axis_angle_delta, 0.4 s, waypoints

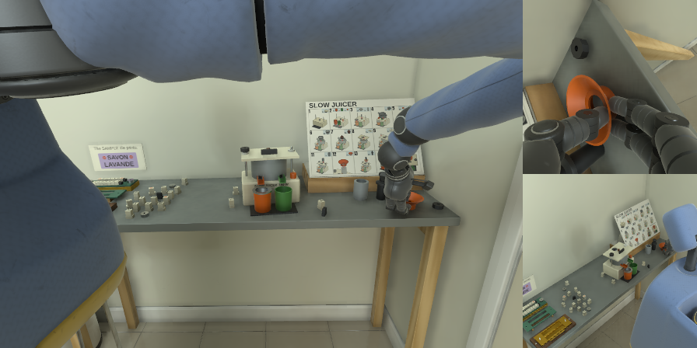R 771 -685 31, 60 -29 -75, -63 40 -66, 0, tips 0 -11 176, 15 7 178, -15 9 178. Base. Camera -116 -451 426, 91 24 -33, 24 -97 -4

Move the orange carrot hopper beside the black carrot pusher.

position: 0.0 0.0 0.0; gripper: 1.1; thumb: 0.0 -0.9 0.0; index: 0.0 1.0 0.0; middle: 0.0 0.9 0.0
base: 0.0 0.0 0.0
